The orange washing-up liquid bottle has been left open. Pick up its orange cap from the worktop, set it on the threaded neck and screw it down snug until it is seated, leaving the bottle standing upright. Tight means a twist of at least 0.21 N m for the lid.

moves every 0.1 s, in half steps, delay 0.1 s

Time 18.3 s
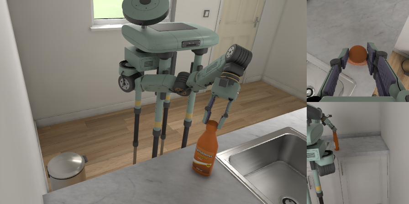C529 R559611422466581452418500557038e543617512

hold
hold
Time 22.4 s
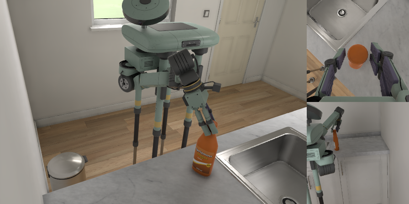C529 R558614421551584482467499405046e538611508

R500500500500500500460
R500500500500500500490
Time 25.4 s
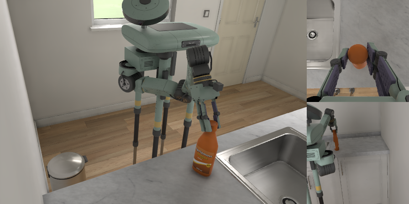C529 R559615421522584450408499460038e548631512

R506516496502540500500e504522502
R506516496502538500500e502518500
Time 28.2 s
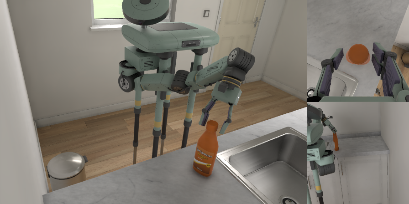C529 R560615421467584457420500560062e543616511

hold
R500500498502490500500
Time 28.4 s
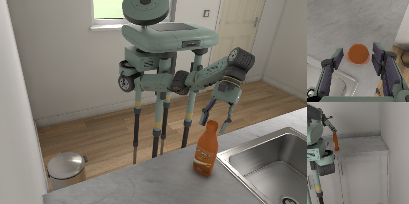C529 R560615421467584457420500560062e542617510

R500498500502474498500
R500500500502456498500
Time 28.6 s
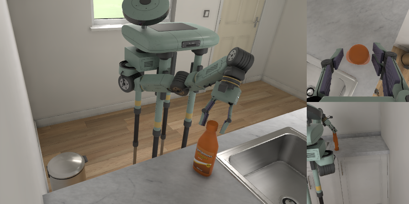C529 R560614421472584454415500553062e544620511

R498502498502442500500e529548519
R498502496502434500500e516546508
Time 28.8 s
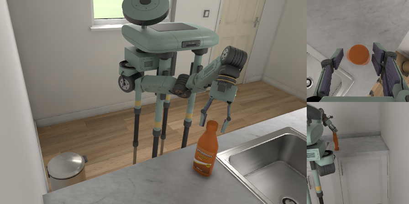C529 R560615421483585450406500533062e547625513

R500500496502434500500
R500500496502432500500
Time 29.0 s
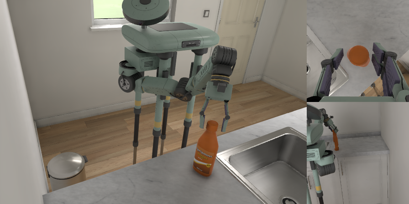C529 R560615421496585448400500508062e548628513

R500500498502434500500
R500500498502434502500e496482498
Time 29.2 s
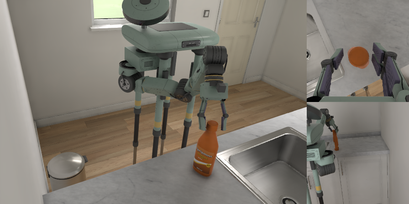C529 R560615420510585449402500482062e548628513

R502500496502432502500e492466500
R504498498502430502500e488450504
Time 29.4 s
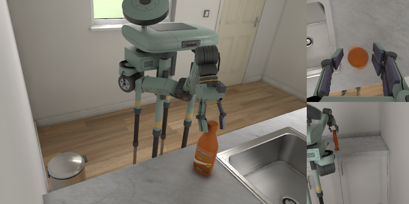C529 R560615420522586454410500457062e547625513

R504498500502434502500e482440502
R504498500502434502500e474436501
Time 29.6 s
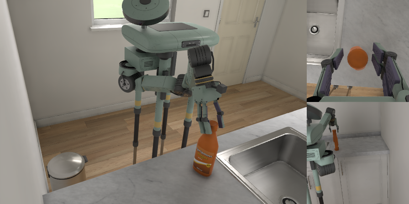C529 R560614420532587462423500436062e545618514

R502500502500438500500
R500500502500450500500
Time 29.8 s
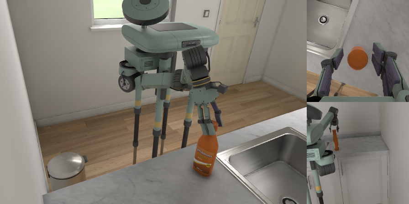C529 R561614420540587471441500419062e542613512

R500500500500468500500
R500500502500484500500
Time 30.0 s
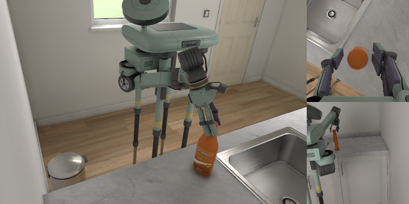C529 R561614420544587476452500412062e539611510

R500500502500494500500
hold
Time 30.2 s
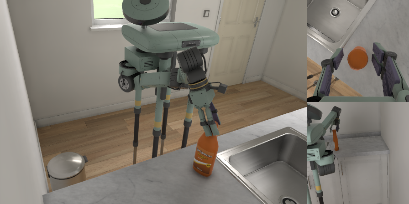C529 R561614420544587477455500411062e539611509

hold
R500500500500502500496
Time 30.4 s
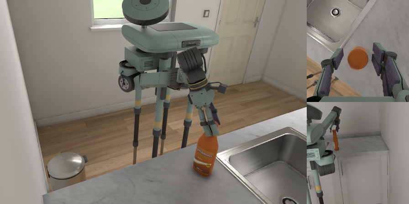C529 R561614420545587478455500411062e539611509

hold
R498500500
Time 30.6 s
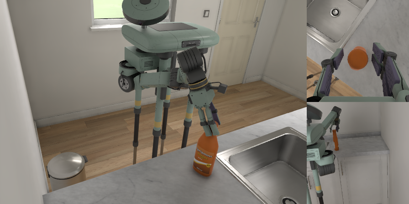C529 R561614420544587477454500411058e539611509

hold
R500500500500500500460
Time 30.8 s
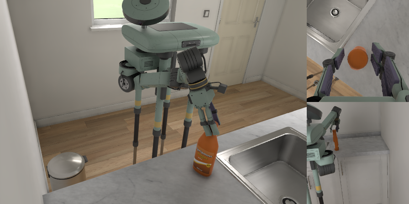C529 R560614420544587477454500411058e539611509

R500500500500500500460
R500500500500500500460
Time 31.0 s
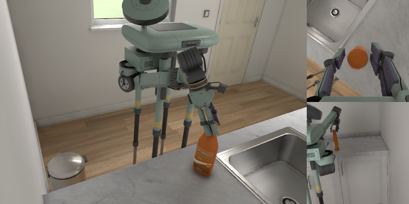C529 R560614420544587477454500411048e539611509

R500500500500500500460
R500500500500500500460
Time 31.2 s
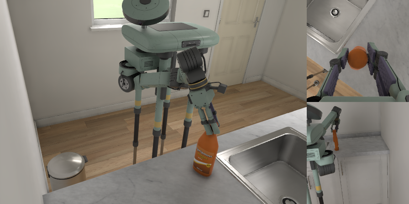C529 R560614420544587477454500411039e539611509

hold
hold
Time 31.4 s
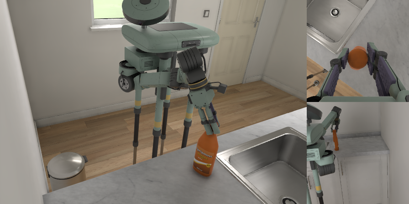C529 R560614420544587477454500411038e539611509

hold
hold
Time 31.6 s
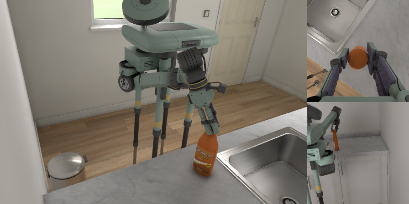C529 R560614420544587477454500411038e539611509

hold
R500502498
R500508498500506500500
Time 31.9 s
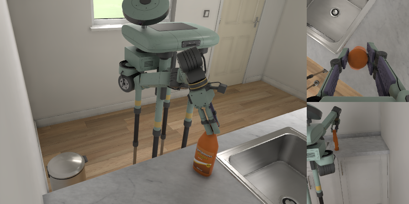C529 R560614420544587477454500411038e539611509

R500514500500512500500
R500518500500516500500
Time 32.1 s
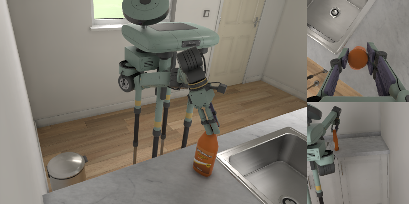C529 R560614420544586476452500412038e540612510

R502522496502518502500
R502524496502520502500
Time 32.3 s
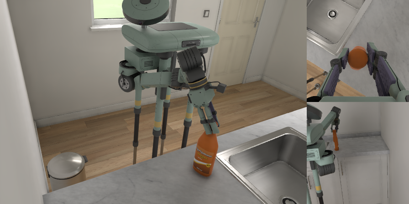C529 R560614420543586472446500416038e541612512

R502526496502520502500
hold
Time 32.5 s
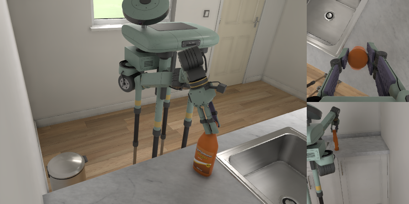C529 R560614420541586469440500420038e543613513

hold
hold
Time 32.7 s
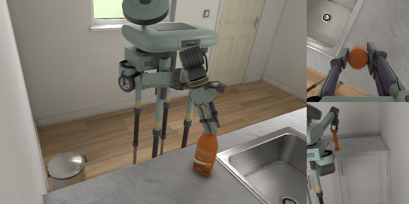C529 R560614420540586468438500422038e543613513

R504530496502504502500
R504534496502510502500
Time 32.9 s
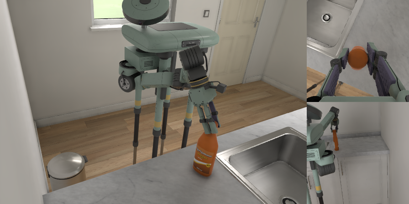C529 R560614420539586468437500422038e543614513

R504538494502516502500
R504540494502520502500e520542505
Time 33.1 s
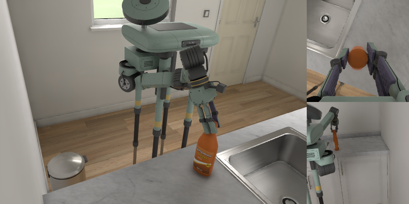C529 R560614420538586465433500426038e544614514

R504542494504522502500
R506542492504520502500e514544498
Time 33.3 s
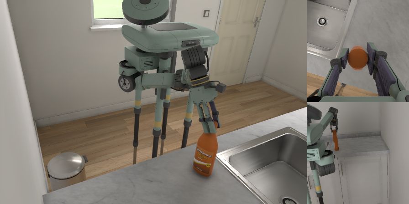C529 R560614420535586462427500432038e546617515

R506542492504520502500e512546494
R506542492506520500500
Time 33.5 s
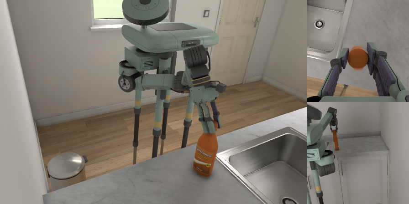C529 R560614420532586460422500437038e546620514

R506542492504520502500e512540498
R506542494504522502500
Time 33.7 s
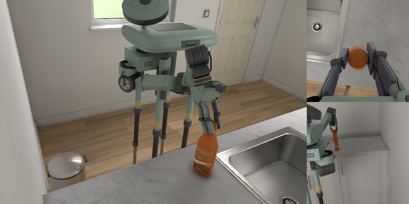C529 R560614420529586457417499443038e547621514

R506542492506528500500e510542500
R506544492504532502500
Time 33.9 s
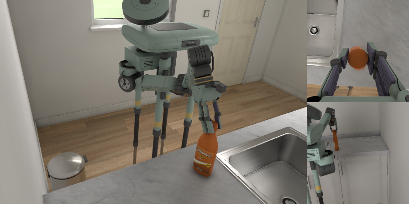C529 R560615420524586455412500452038e547623514

R506544492506536502500e508540498
R506542492506538500500
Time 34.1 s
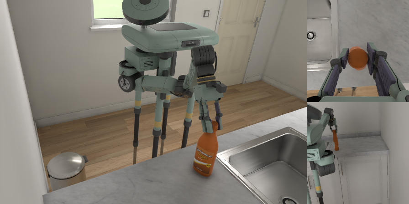C529 R560615420518586452406500465038e547625513

R504544492506538500500
R506544492504540500500e506532496
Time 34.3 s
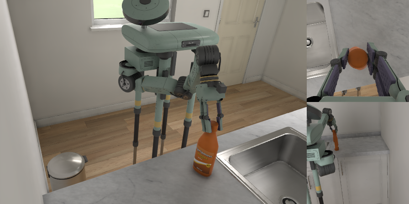C529 R559615420511586450402500479038e548626514

R506544492504536500500
R506544492504530502500
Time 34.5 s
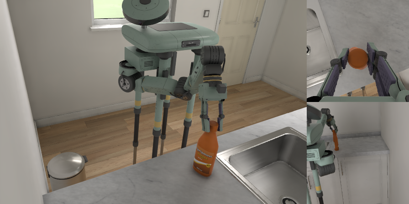C529 R559615420504586449400500493038e547627513

R506544492504524502500
R506544492506520500500
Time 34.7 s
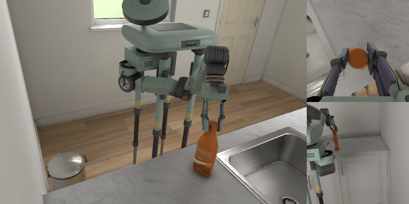C529 R559615420499586449400500502038e547626513

R506544492506514500500
hold
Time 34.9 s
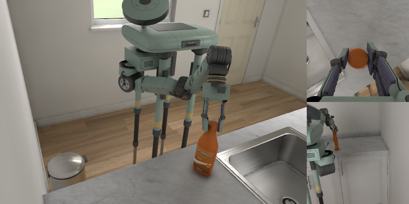C529 R559615420496586449400500508038e547626513

hold
hold
R506546492504506502500
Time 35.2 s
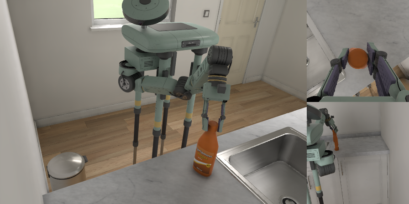C529 R559615420496586449400500508038e547626513

R506546492504514502500
R506548490506520500500
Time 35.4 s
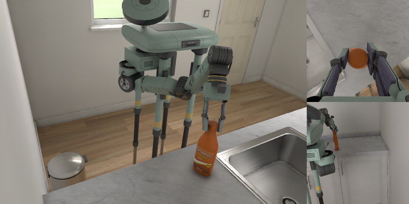C529 R559615420494586449401499511038e547625513

R506548490506526500500
R506548490506528500500
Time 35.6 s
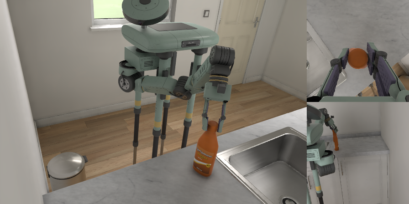C529 R559615420490586450402500519038e546624512

R506548492506526500500
R504548492506522502500
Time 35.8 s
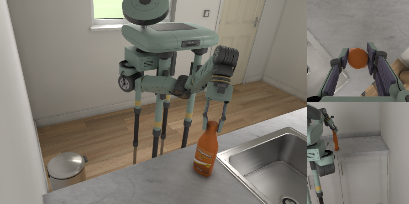C529 R559615420485586451404500529038e545623512

R506548492506520502500
R506546492504514500500
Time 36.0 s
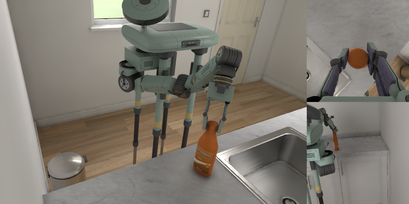C529 R559615420481586453407499536038e544621511

hold
hold
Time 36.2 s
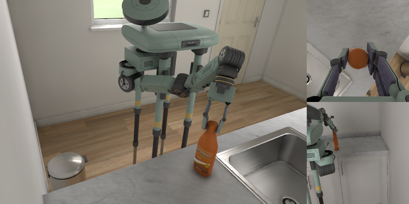C529 R559615420479586453408499540038e544621511

R500506496
R502508496506502500522e496484506
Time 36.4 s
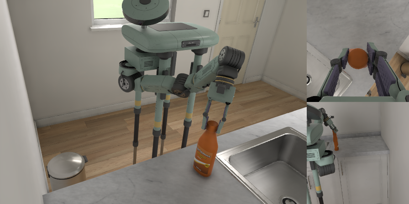C529 R559615420479586454408499540038e544620511

R500510496
hold
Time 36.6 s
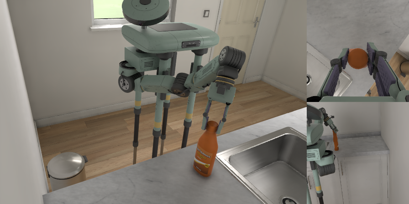C529 R559615419479587455409498540040e544619511

R500504498500500500500
R500500500
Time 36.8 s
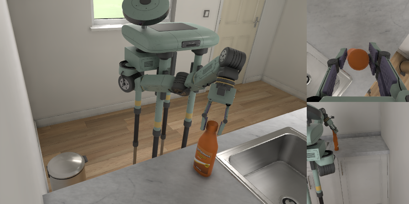C529 R559616419479587456409498541054e544619511

hold
R500498500498500500512
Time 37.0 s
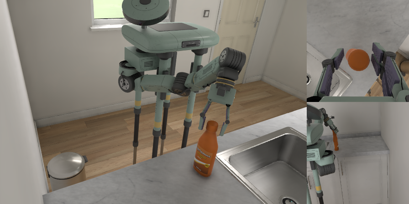C529 R559616419479587455409498540060e544619511

R502484504494498500500
R502470506492496502500
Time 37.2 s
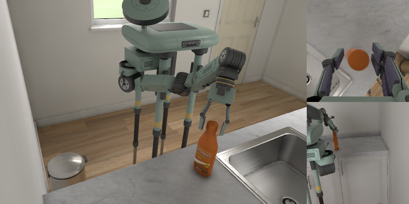C529 R559615419479586454408499540064e545619512

R502478504494496502500
Re498512492
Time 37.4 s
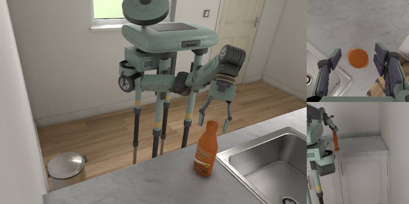C529 R559612420479585451408499539072e545618513

R500500500498500500510e496516484
R492480508494494502500e502520496
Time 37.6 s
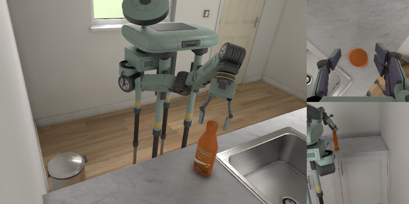C529 R559611420479584451408499538073e544620511

R489454522484486504500
R491456522486488504500
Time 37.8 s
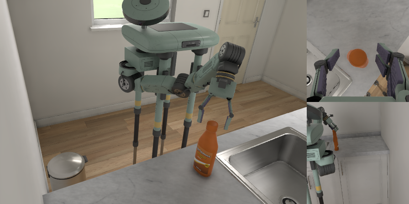C529 R558608421480582447406499535082e546623513

R496482510e500510496
Re487514480
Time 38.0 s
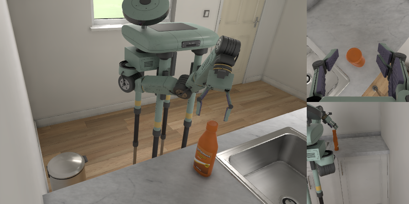C529 R557603424481579442405500531082e547624513

R488498508494496502500
R467484531484488504503
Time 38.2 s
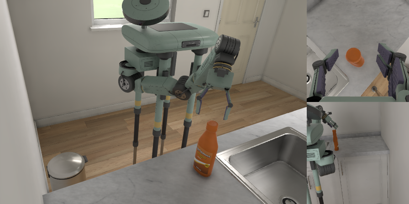C529 R557604424480579442405499531082e547627512

R453482547480482505500e520576509
R445490551478482505500e506584494
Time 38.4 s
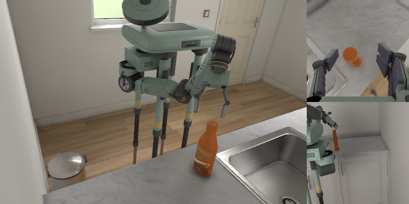C529 R553601428483574435403500525083e549635513

R443498549478482507500
R445498551478482507500
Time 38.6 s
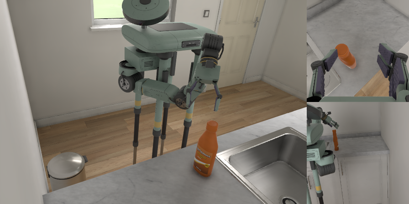C529 R546601434487568428402500518085e549645513

R455498543482486502500e498548500
R467500529488492502500
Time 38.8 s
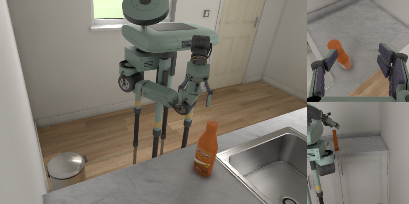C529 R541600440491561421401500511085e550651513

R478502515494496502500
hold
